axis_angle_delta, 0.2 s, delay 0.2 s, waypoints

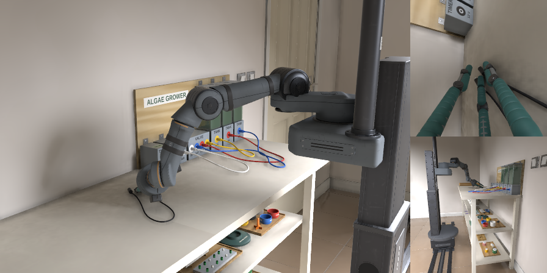R 649 265 884, 75 -50 -43, -66 -60 -46, 33. Base. Camera -342 1322 1414, 55 -80 -24, -83 -56 -1

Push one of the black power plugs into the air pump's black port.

position: 0.0 0.0 -0.3; rotation: 0.64 0.15 0.75 0.2
base: 0.0 -0.1 0.0
